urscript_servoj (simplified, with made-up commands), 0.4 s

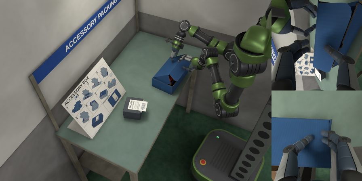R joints -6 19 91 42 -100 94, 600 -95 967, 17 3 -99, 16 -99 0, 22, tips 0 -20 145, 12 19 147, -12 20 147. L joints -46 -1 114 -16 -98 43, 497 -37 1001, 88 2 -47, -47 -1 -88, 40, tips 0 29 145, 12 -29 147, -12 -28 146. Torso joints 701. Base. Camera -55 1149 2259, 41 -50 -76, -81 -58 -5
right: servoj([-0.0991, 0.3402, 1.5897, 0.7248, -1.7515, 1.6457])
right: rq_move(210)
right: set_thumb([0.000, -0.020, 0.145])
right: set_index([0.012, 0.019, 0.147])
right: set_middle([-0.012, 0.020, 0.147])
left: servoj([-0.8073, -0.0120, 1.9903, -0.2842, -1.7047, 0.7574])
left: rq_move(174)
left: set_thumb([0.000, 0.029, 0.145])
left: set_index([0.012, -0.029, 0.147])
left: set_middle([-0.012, -0.028, 0.146])
set_torso([0.701])
set_base([0.000, 0.000, 0.0000])

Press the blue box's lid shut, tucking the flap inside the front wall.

right: servoj([-0.0980, 0.3376, 1.5891, 0.7277, -1.7495, 1.6443])
right: rq_move(211)
right: set_thumb([0.000, -0.019, 0.145])
right: set_index([0.012, 0.018, 0.147])
right: set_middle([-0.012, 0.019, 0.146])
left: servoj([-0.7518, 0.0319, 1.9062, -0.2221, -1.7045, 0.7231])
left: rq_move(169)
left: set_thumb([0.000, 0.031, 0.146])
